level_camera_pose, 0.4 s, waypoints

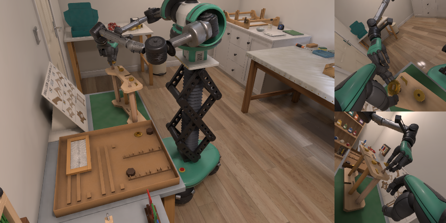R -339 522 1383, -5 90 -44, -16 -45 -88, 34, tips 15 22 124, 24 71 125, 7 71 126, -10 41 66, -22 39 60. L -317 473 1255, 10 99 -2, 16 -3 -99, 35, tips 15 -20 124, 24 -71 126, 6 -68 125, -10 -43 56, -22 -42 51. Base. Camera 750, 0 54 84, 100 0 0
R415630596495590456484455412034t500500500i500500500m500500500r500500500l500500500 L421618564510599498516497401035t500500500i500500500m500500500r500500500l500500500 B500500500

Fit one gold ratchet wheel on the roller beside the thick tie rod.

Rm500500499 L421620564508600499514498401020t502485497i499510498m500505498l501501501
